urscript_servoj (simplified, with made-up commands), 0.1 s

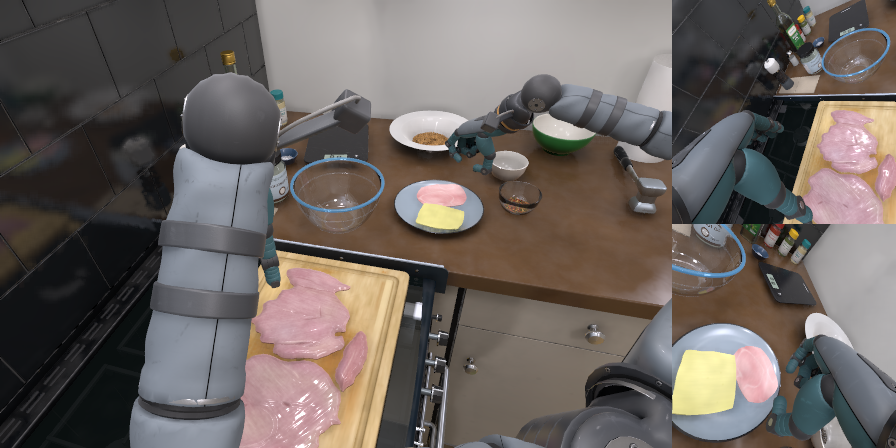R joints 87 45 -75 81 -112 68 -151, 591 -204 97, 2 0 -100, 99 14 2, 19, tips 17 23 106, 17 71 107, 6 43 74, -10 40 66, -21 39 59. L joints 113 72 -65 103 88 -102 30, 407 316 277, 0 0 -100, -100 0 0, 96, tips 15 12 123, 21 -106 124, 4 -106 125, -13 -107 122, -28 -104 102. Torso joints 727. Camera 47 389 594, 69 -34 -64, -48 -87 -5
right: servoj([1.5160, 0.7820, -1.3161, 1.4053, -1.9581, 1.1809, -2.6398])
right: rq_move(204)
right: set_thumb([0.017, 0.023, 0.106])
right: set_index([0.017, 0.071, 0.107])
right: set_middle([0.006, 0.043, 0.074])
right: set_ring([-0.010, 0.040, 0.066])
right: set_little([-0.021, 0.039, 0.059])
left: servoj([1.9714, 1.2575, -1.1328, 1.7949, 1.5427, -1.7854, 0.5193])
left: rq_move(0)
left: set_thumb([0.015, 0.012, 0.123])
left: set_index([0.021, -0.106, 0.124])
left: set_middle([0.004, -0.106, 0.125])
left: set_ring([-0.013, -0.107, 0.122])
left: set_little([-0.028, -0.104, 0.102])
set_torso([0.727])

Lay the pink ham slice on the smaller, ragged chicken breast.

right: servoj([1.5114, 0.7775, -1.3172, 1.3949, -1.9537, 1.1763, -2.6515])
right: rq_move(202)
right: set_thumb([0.017, 0.022, 0.106])
right: set_ring([-0.011, 0.040, 0.066])
right: set_little([-0.021, 0.039, 0.060])
left: servoj([1.9741, 1.2573, -1.1309, 1.7871, 1.5408, -1.7896, 0.5106])
